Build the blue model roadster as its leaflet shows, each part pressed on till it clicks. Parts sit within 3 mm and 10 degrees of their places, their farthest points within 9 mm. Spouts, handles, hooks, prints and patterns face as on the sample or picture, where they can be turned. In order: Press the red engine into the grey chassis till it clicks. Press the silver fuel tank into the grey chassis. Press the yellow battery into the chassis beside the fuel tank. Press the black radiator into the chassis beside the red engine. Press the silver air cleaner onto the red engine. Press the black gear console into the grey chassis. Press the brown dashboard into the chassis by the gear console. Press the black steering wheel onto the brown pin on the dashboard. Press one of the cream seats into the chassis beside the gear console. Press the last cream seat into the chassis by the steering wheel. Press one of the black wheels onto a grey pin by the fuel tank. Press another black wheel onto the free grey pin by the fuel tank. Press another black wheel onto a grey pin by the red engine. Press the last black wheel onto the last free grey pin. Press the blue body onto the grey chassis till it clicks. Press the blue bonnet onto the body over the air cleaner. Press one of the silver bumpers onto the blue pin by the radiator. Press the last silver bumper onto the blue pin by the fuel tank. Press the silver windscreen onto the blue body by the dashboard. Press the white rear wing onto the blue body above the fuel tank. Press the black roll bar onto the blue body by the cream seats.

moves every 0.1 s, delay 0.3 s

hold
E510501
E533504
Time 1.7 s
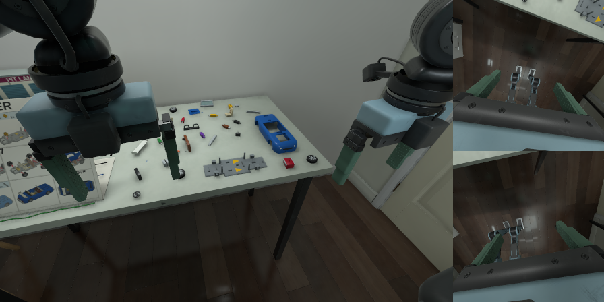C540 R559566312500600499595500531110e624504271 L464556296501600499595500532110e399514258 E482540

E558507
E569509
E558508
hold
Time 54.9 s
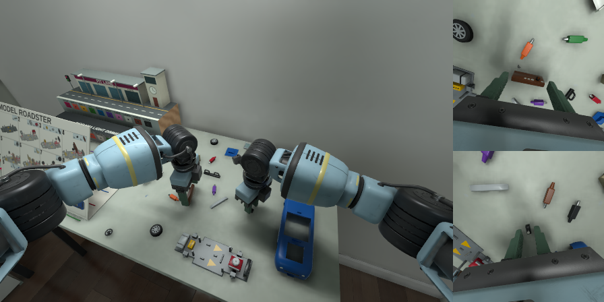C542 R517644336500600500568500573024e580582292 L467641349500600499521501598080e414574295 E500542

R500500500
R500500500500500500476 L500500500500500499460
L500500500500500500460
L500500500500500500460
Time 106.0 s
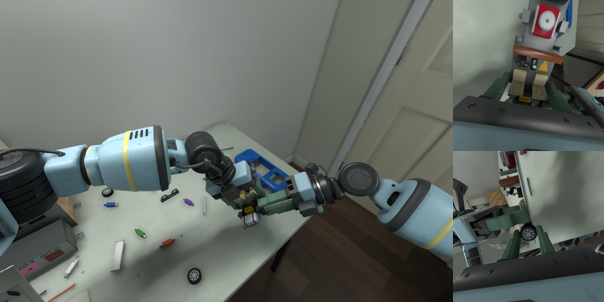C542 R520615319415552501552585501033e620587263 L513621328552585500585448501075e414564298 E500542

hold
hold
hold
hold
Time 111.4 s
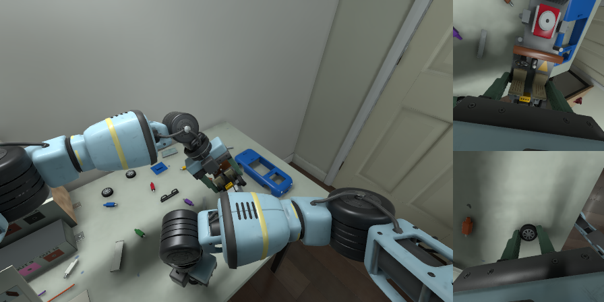C542 R478645290501600499591499458033e555583294 L499617342553585492578456545075e412562298 E500542

R501465499e501482507 L502496493477476504500
R500452499501500501500e500475509 L502497493478476505500
R501445500e500473510 L502499493477476506500
R505446503501501502500e505474509 L502499493477476507500
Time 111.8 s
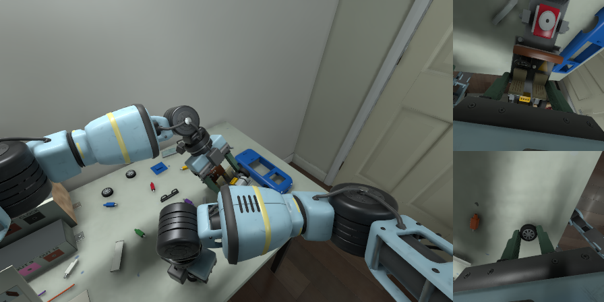C542 R478635290500600499591500458033e555579296 L500614339553583482555483582075e413560298 E500542

R510451508503502504500 L501499493477477507500
R520462517506503508500 L502499494478477508500
R530475525509505512500 L502503493477477509500
R538486533512507516500 L502504493477477510500
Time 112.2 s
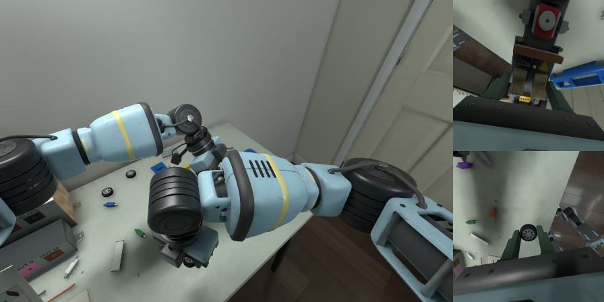C542 R480612292496600503590505456033e558567300 L500614336554580473521519596075e416559299 E500542

R544493538513507519500 L502506493477477510500
R547495540513507521500 L502508494477478511500e508500501
R547495539513507521500 L502509494477479512500e510501501
R543497538513507520500 L502508494479480511500e509502501
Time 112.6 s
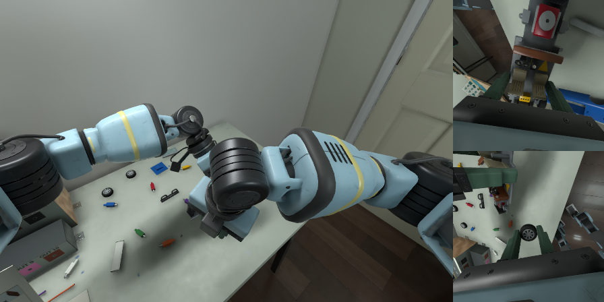C542 R496604306474594520581533451033e586568296 L501616333554576464483552584075e418560300 E500542

R537499535511506518500 L501508494481483510500
R524503530508504513500 L500505496487489507500
R511508525505503509500e514506485 L500502498493494504500
R499512519503502505500 L499500500
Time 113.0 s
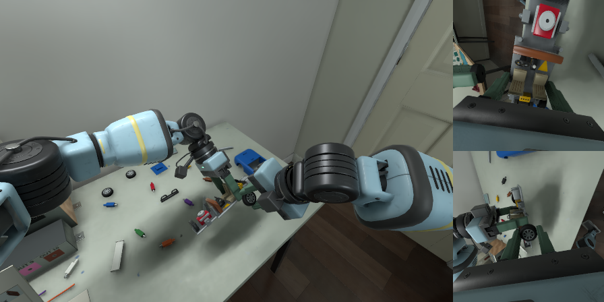C542 R513603321453580538564561452033e609572283 L502620331554572457454568557075e421561300 E500542

R492514513
R492511507 L499499501500500500500
R496506503
R499502501
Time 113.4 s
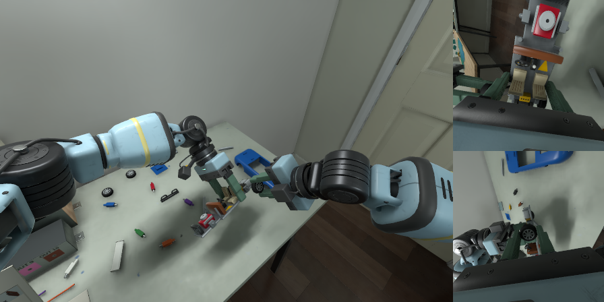C542 R516608331446571545554571455033e616576275 L502621330554571454446570546075e423562300 E500542

hold
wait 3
R498502500
R496505501
R495507503
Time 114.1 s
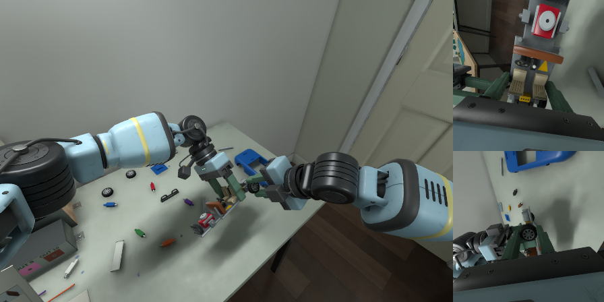C542 R515609332446571545554571455033e615577275 L502621330554571454446570546075e423562300 E500542

R495507504 L500499500
R494507505 L502497499500500499500
R494507505500501500500 L503496497500501498500
R494507504 L503494497500501498500
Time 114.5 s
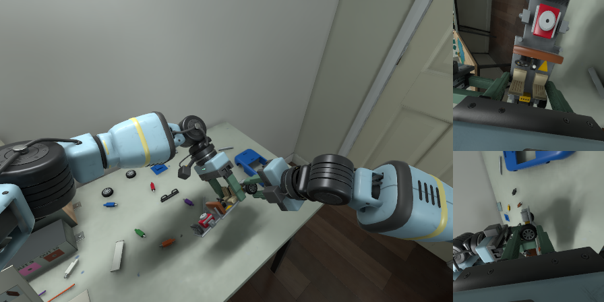C542 R513611332446571545554571455033e613578276 L502621330554571454446570546075e423562300 E500542

R495507504 L506492495500502497500
R496507504 L509491494
hold
hold
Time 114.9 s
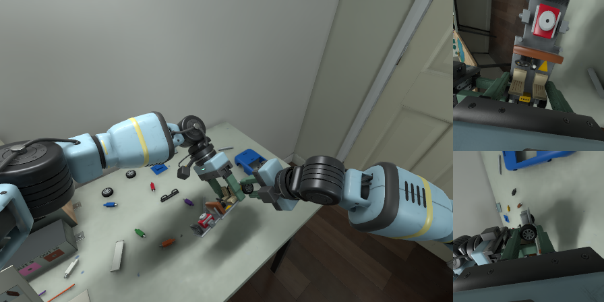C542 R511613334446571546554571455033e611580277 L501621330554571455446570546075e422561300 E500542

hold
R499504501 L506496496499502497500
R501502499500501500510 L503499498499501499500
R500501499500500500509 L501500500
R500500500
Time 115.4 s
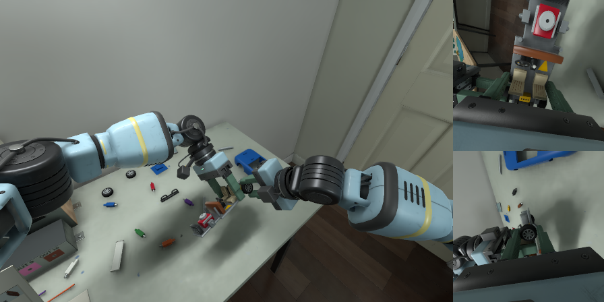C542 R511613334446571546554571455033e611580277 L501620330554571455445570546075e422561300 E500542

hold
L500499500
hold
hold
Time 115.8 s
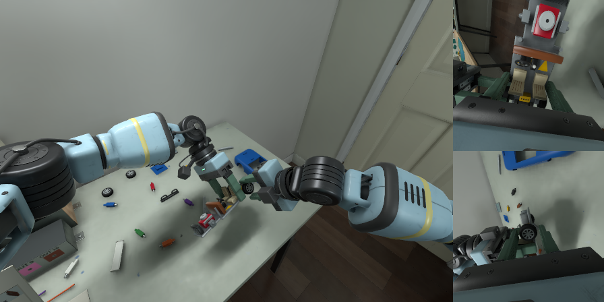C542 R512614334446571545555570455042e611580277 L502621330554571454446571546075e422562300 E500542

R502497498
R505493495
R510489491501499499500
R513487488502497497540
R515488486503492493540e514482495
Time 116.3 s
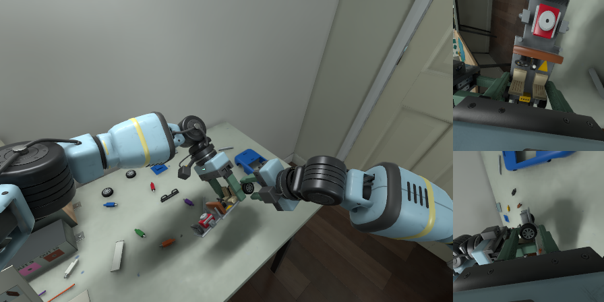C542 R513612333446571546554570455042e612579276 L502621330554571454446571546075e423562300 E500542

R515492484505486488540e514479497
R515498484507481483527e510481498
R515503485508477480500e507483500 L500500500
R514505486509474479500e505484501 L503501499503501502500
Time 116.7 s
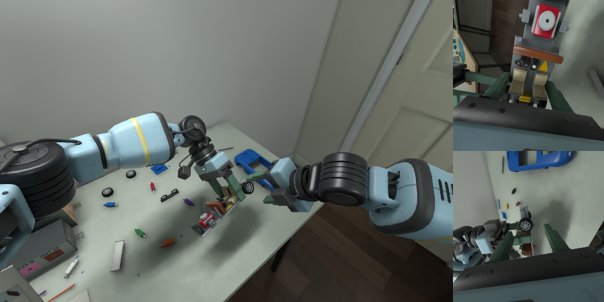C542 R519607327448574543566566466078e618573274 L502621330554571454446571546075e423562300 E500542

R514507485508473479500e504486501 L507506496507502506500
R514505485507472480500 L513508494513503511500
R515506484506471480500 L518513491517505515500
R515507484506471481500 L522518489522506519500
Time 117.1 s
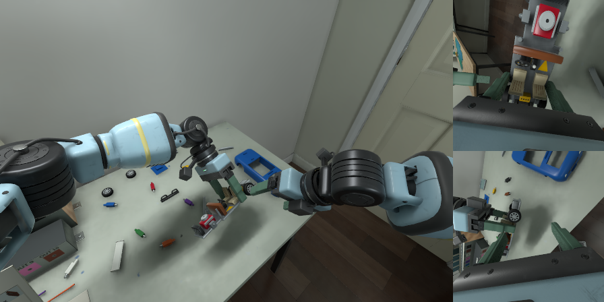C542 R526609320458583535590544504091e621566274 L504622329550575457444566550075e423560300 E500542

R514506485505471482500 L524522490524507521500
R514505485504469482500 L523526491522507520500
R514505485503468483500e501488502 L519528492519506517500
R514505485501469484500 L513526494514504512500
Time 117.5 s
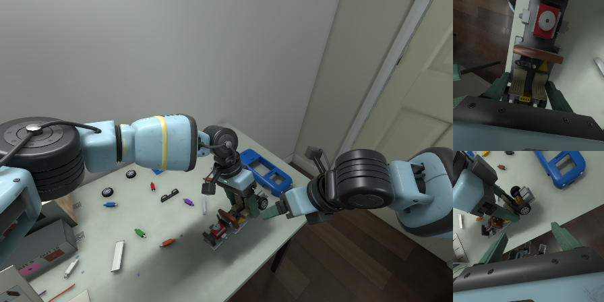C542 R532612314469591527587516547091e622561274 L513630325524595481436530571075e436550302 E500542

R514506485500469484500 L507522497508502507500
R514506485500468485500 L503515499503501503500
R514505485499467486500 L501510499501500501513
R514505485498467487500 L500505499
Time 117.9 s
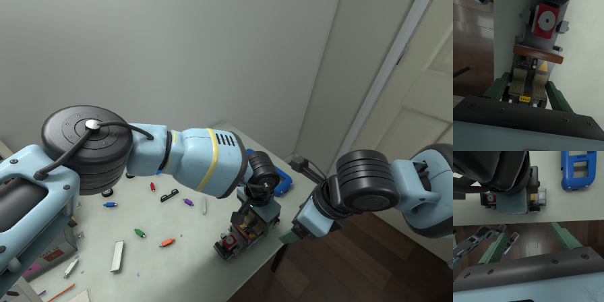C542 R538614307481597517556496583091e622557275 L519642323504600502438501579075e453549300 E500542

R514506485497467488500e499493502
R514505486495469489500e499493502
R513504488495471490500e499495502 L500499500
R510504490496477493500 L500496500
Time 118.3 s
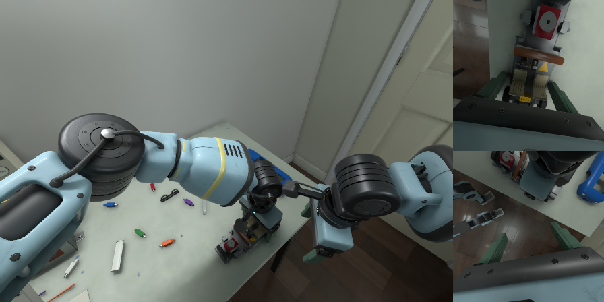C542 R544616301493599510514491599091e622556275 L519644323504600503438500579088e454550300 E500542

R507503493497484495500 L500491500
R504501496498491497500 L500482500
L499474500500501500462e497480501
L496468502500503500500
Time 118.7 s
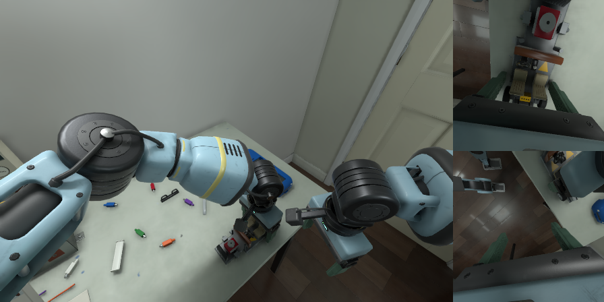C542 R549618296504600502471499596091e622553276 L519643323504600503438500579088e454549300 E500542

L491466505500506501500
L481472510500513501500
L471480516500521501500
L460489522500527501500
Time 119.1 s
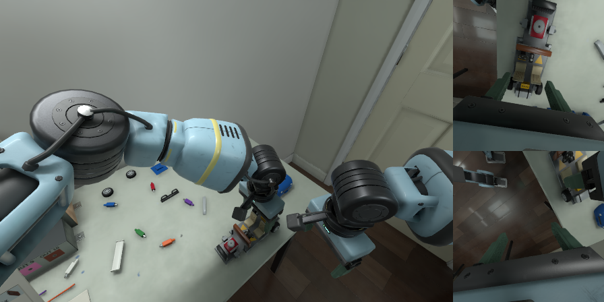C542 R550618295504600501469500595091e622553276 L518631323504600503441500581064e452542301 E500542

L453496525500532501500
L450500527500534502500
L450500527500535502500
L450500527500535502500
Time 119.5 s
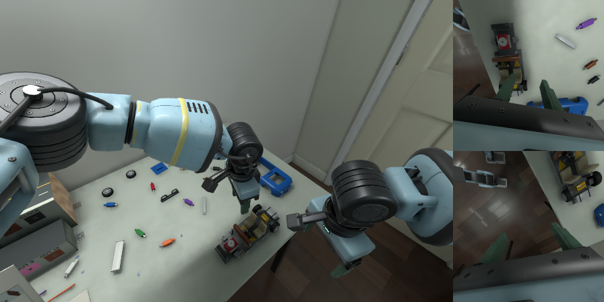C542 R550618295504600501469500595091e622553276 L501624332503600502478499598050e435538302 E500542

L450500527500535501500e471504497
L451501527500535501500
L451503527500535501500
L451507527500535501500
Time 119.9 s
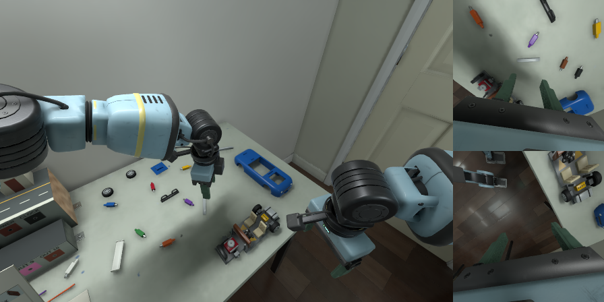C542 R550618295504600501469500595091e622553276 L481624343502600501524499597050e424540301 E500542

L451510526500534501500
L456510523500531501500
L463509520500527501500
L474507514500519501500
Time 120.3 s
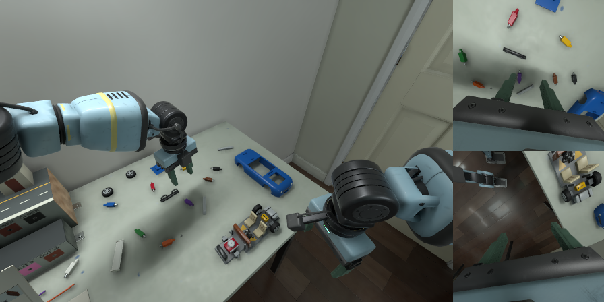C542 R550618295504600501469500595091e622553276 L457627356501600500574499567050e411545299 E500542

L484505509501512501500
L493502504501506500500
hold
hold
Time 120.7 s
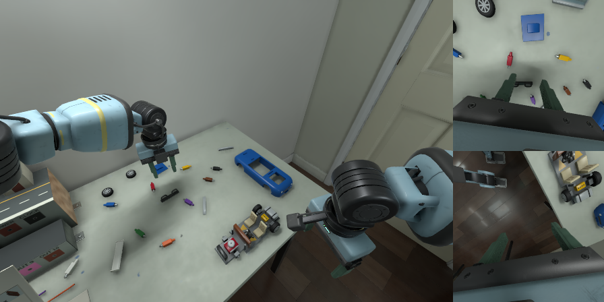C542 R550618295504600501469500595091e622553276 L444630362500600500591500542050e409550298 E500542

hold
hold
B503497504
B509491512
B515484520
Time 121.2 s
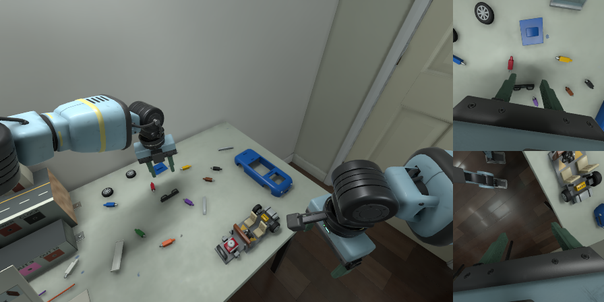C542 R550618295504600501469500595091e622553276 L444630362500600500591500541050e409550298 E500542

B521479527
L502501502 B525474534
L500501501 B529471539
B531469542
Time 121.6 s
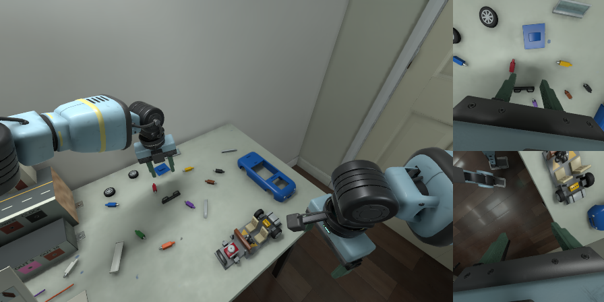C542 R550618295504600501469500595091e621553274 L444630362500600500591500541050e409550298 E500542

B532468543
B532468543
B531469541
B529471538
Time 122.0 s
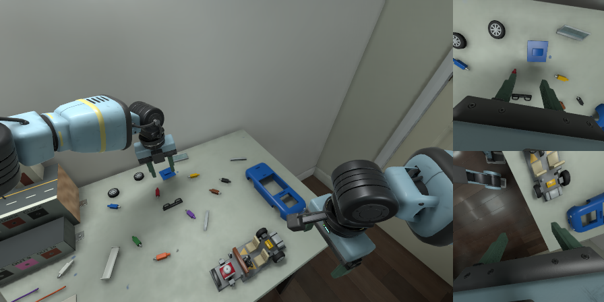C542 R550618295504600501469500595091e621553272 L444630362500600500591500541050e409550298 E500542

B525475533
B520480527
B514485520
B508491512
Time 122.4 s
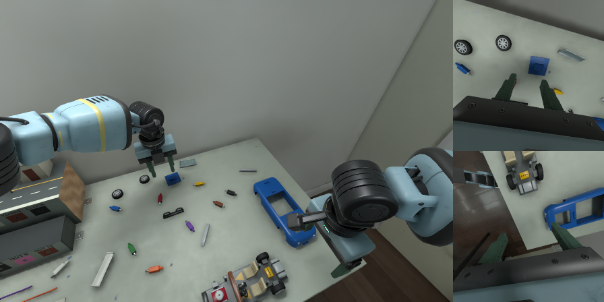C542 R549618295504600501469500595091e621553276 L444630362500600500591500541050e409550298 E500542

hold
hold
hold
hold
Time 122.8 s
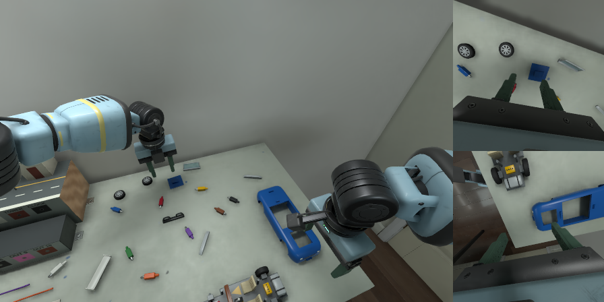C542 R549618295504600501469500595091e621553276 L444630362500600500591500541050e409550298 E500542

hold
hold
hold
R493501497 L493501501
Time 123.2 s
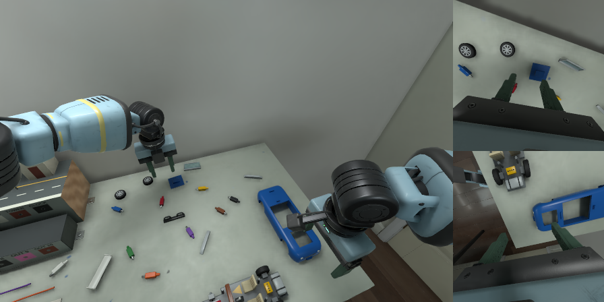C542 R550618295504600501469500595091e622553276 L444630362500600500591500541050e409550298 E500542

R485502494 L484502503
R473504490 L471504505
R462506486 L463505507
R452508481 L467505505500499500500
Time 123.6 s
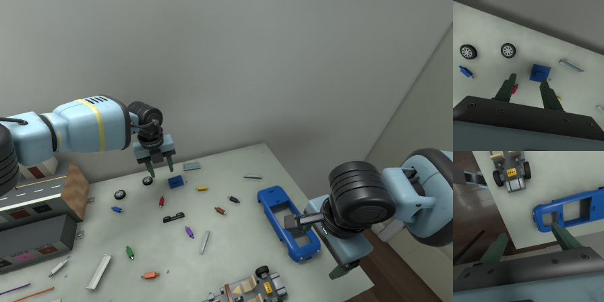C542 R546618294504600501469500595091e619554278 L440630363500600500591500541050e408550298 E500542

R445510479 L479504503
R443511478e439514530 L490501502
R444512478e438513524
R448512480
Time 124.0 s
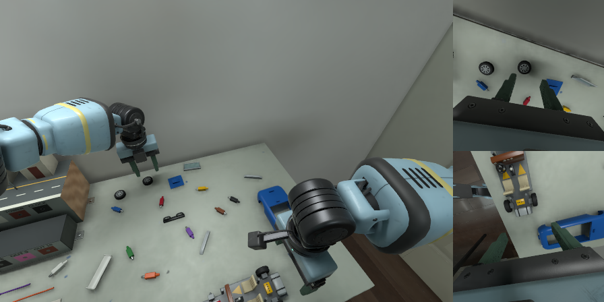C542 R526622286505600501469500595091e601560291 L427632365500600500591500541050e404552296 E500542

R455512482
R470508488
R484504494
R494501498
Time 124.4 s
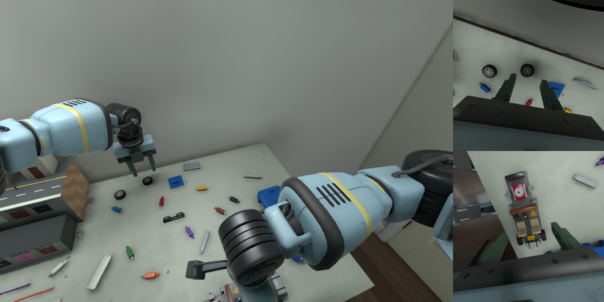C542 R503627277505600501469500595091e575566299 L427632365500600500591500541050e404552296 E500542

hold
hold
hold
R500500500500499500500
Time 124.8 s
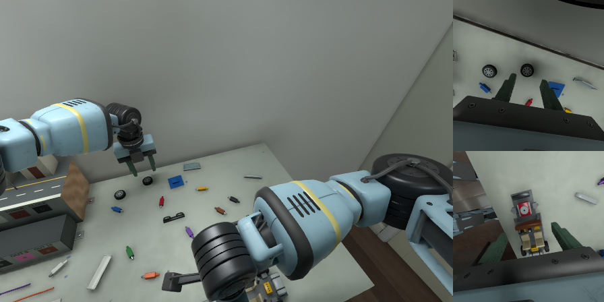C542 R499628275504600501469500595091e570568300 L427632365500600500591500541050e403552296 E500542

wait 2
R500505500500500501500 L499506500
R500511500500500502500 L498511500
R501517499499500502500 L498517500499501500500
R500521499499500503500 L498520500
